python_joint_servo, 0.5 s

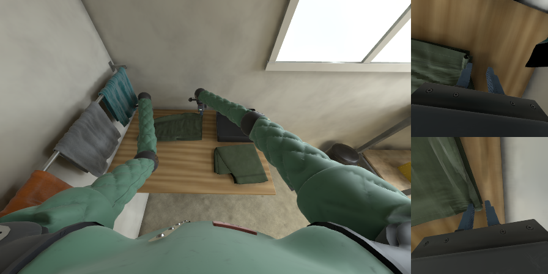R joints 62 1 -73 37 53 -67 -52, 1020 36 814, 20 0 -98, 98 -1 20, 25. L joints 39 4 16 57 -19 -90 73, 943 469 813, 4 22 -97, 100 -1 4, 33. Torso joints 853. Base. Head 0 52. Camera 144 3 1605, 61 0 -79, 0 -100 0
right.servo_j([1.084, 0.017, -1.271, 0.644, 0.924, -1.176, -0.912])
right.gripper.move(0.025)
left.servo_j([0.689, 0.066, 0.286, 1.001, -0.334, -1.564, 1.279])
left.gripper.move(0.033)
torso.move(0.853)
base.move(0.000, 0.000, 0.000)
head.move(0.000, 0.901)

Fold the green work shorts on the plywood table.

right.servo_j([1.089, 0.082, -1.276, 0.800, 0.879, -1.210, -0.827])
left.servo_j([0.678, 0.043, 0.283, 1.085, -0.330, -1.571, 1.277])
